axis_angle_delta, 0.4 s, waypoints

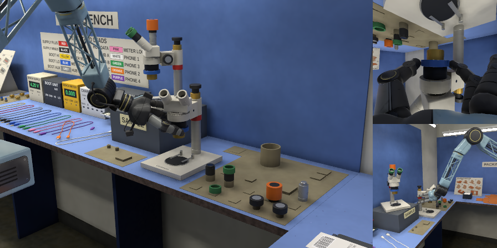R 846 23 152, 58 -67 -47, 77 64 4, 68, tips 0 -47 176, 30 125 157, 0 44 178, -30 125 157. Base. Camera -323 -855 599, 78 56 -29, 58 -82 -2

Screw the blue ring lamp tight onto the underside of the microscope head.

position: -0.1 0.0 0.0; rotation: -0.11 0.01 0.99 4.4; gripper: 5.9; thumb: 0.0 0.6 0.0; index: 0.0 -0.2 0.2; middle: 0.0 -0.8 -0.1; ring: 0.0 -0.2 0.2
base: 0.0 0.0 0.0
